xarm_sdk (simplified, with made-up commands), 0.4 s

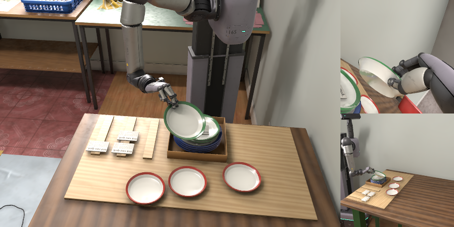R 402 -301 161, 71 40 -58, 50 29 81, 0, tips 13 35 103, 21 45 105, 7 46 106, -8 36 47. Base. Camera 1228 -450 796, -77 13 -62, 16 99 1
arm.set_servo_cartesian([402.5, -300.7, 160.6, 125.5, 0.0, 119.8])
arm.set_gripper_position(0)
arm.move_thumb(13.4, 35.4, 103.0)
arm.move_index(20.7, 45.4, 105.0)
arm.move_middle(7.1, 45.8, 105.7)
arm.move_ring(-8.5, 35.8, 47.1)
base.move(0.0, 0.0, 0.0)

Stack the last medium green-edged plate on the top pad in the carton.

arm.set_servo_cartesian([376.3, -235.2, 157.2, 125.5, -0.1, 120.2])
arm.move_thumb(15.2, 48.8, 97.6)
arm.move_index(18.1, 36.5, 101.1)
arm.move_middle(4.4, 33.5, 98.2)
arm.move_ring(-8.4, 35.4, 47.4)
base.move(0.1, 0.0, 0.0)
